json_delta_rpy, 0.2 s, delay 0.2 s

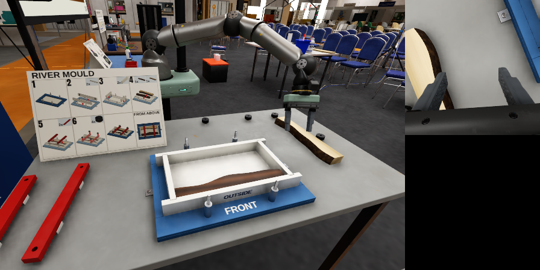R 586 465 89, 40 -12 -91, -28 -96 0, 70. Base. Camera 1080 -55 437, -81 24 -53, 27 96 3

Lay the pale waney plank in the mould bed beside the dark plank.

{"arm": {"position": {"x": -10.5, "y": 29.1, "z": -6.8}, "rotation": {"roll": 0.4, "pitch": -0.1, "yaw": 6.2}}}
